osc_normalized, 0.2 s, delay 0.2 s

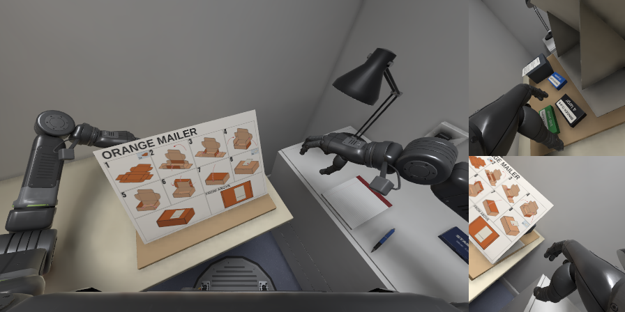R 380 -239 1055, 26 22 -94, 72 60 34, 64, tips 15 7 124, 23 86 125, 6 87 126, -10 41 66, -21 39 60. L 447 357 976, 1 -9 -100, -46 88 -8, 93, tips 15 8 124, 23 -100 126, 7 -101 125, -10 -41 66, -21 -39 59. Base. Camera 70 0 1445, 64 0 -77, 0 -100 0

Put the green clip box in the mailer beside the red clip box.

[0.004, -0.002, -0.002, 0.000, 0.000, 0.000, -0.34, 0.000, 0.000, 0.000, 0.000, 0.000, 0.000, 0.000, 0.000, 0.000, 0.000, 0.000, 0.000, 0.000, 0.000, 0.000, 0.021, -0.003, 0.003, -0.005, 0.000, -0.008, -0.94, 0.000, 0.000, 0.000, 0.000, 0.000, 0.000, 0.000, 0.000, 0.000, 0.000, 0.000, 0.000, 0.000, 0.000, 0.000, 0.000, 0.000, 0.000]
